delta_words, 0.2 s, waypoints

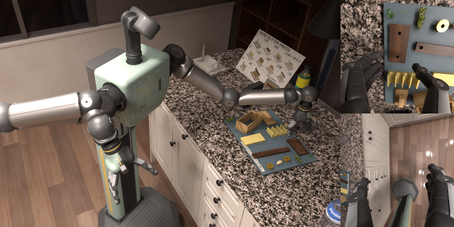R -106 848 673, 39 90 -18, -83 26 -49, 126, tips 0 -75 145, 23 74 147, 0 74 147, -23 74 147. L 653 1095 1203, 4 100 0, -95 3 -31, 68, tips 0 43 145, 23 -42 147, 0 -42 146, -23 -42 146. Base. Camera 1187, 1 63 77, 100 -1 0

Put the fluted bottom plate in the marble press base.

R left 1 tipaway 0 L right 2 down 24 near 2 tipleft 1 open 2t500502500i500499500m500499500r500500500 B500500500
